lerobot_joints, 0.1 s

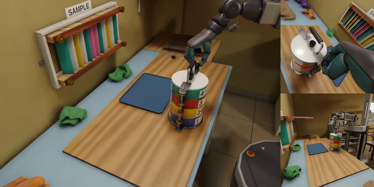R joints 1 93 40 14 -59 -11, 668 46 225, -4 14 -99, 99 14 -2, 17, tips 13 32 121, 24 64 123, 6 63 121, -8 30 75, -17 32 66. Torso joints 694. Base. Camera 817 840 640, 8 -81 -58, -100 -9 -2
{"j1.pos": 1.5, "j2.pos": 93.2, "j3.pos": 40.0, "j4.pos": 14.3, "j5.pos": -59.0, "j6.pos": -10.6, "grip.pos": 18, "thumb_x.pos": 13.2, "thumb_y.pos": 31.5, "thumb_z.pos": 120.8, "index_x.pos": 23.7, "index_y.pos": 64.0, "index_z.pos": 122.8, "middle_x.pos": 6.2, "middle_y.pos": 62.6, "middle_z.pos": 121.1, "ring_x.pos": -8.2, "ring_y.pos": 30.1, "ring_z.pos": 75.4, "little_x.pos": -17.4, "little_y.pos": 31.6, "little_z.pos": 66.4, "t1.pos": 694.2, "forward.pos": 0.0, "left.pos": 0.0, "turn_left.pos": 0.0}

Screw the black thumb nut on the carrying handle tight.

{"j1.pos": -5.0, "j2.pos": 93.2, "j3.pos": 25.2, "j4.pos": -10.4, "j5.pos": -57.4, "j6.pos": 30.6, "grip.pos": 2, "thumb_x.pos": 17.5, "thumb_y.pos": 48.8, "thumb_z.pos": 113.9, "index_x.pos": 21.7, "index_y.pos": 51.0, "index_z.pos": 119.8, "middle_x.pos": 6.2, "middle_y.pos": 56.6, "middle_z.pos": 119.1, "ring_x.pos": -8.2, "ring_y.pos": 29.1, "ring_z.pos": 71.4, "little_x.pos": -16.4, "little_y.pos": 31.6, "little_z.pos": 62.4, "t1.pos": 694.2, "forward.pos": 0.0, "left.pos": -0.1, "turn_left.pos": 0.0}
